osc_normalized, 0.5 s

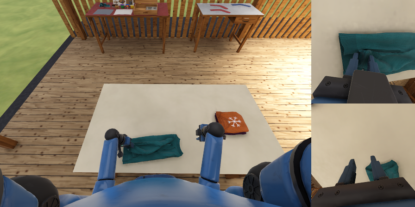R 386 -298 143, 26 1 -96, -96 13 -26, 40. L 371 162 36, 1 -28 -96, -7 -96 28, 28. Base. Head -3 54. Camera 103 -4 911, 58 -3 -81, -5 -100 0

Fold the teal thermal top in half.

[0.000, 0.000, 0.000, 0.000, 0.000, 0.000, 0.14, 0.004, 0.047, 0.216, 0.027, -0.030, -0.015, 0.25, 0.000, 0.000, 0.000, 0.000, 0.000]
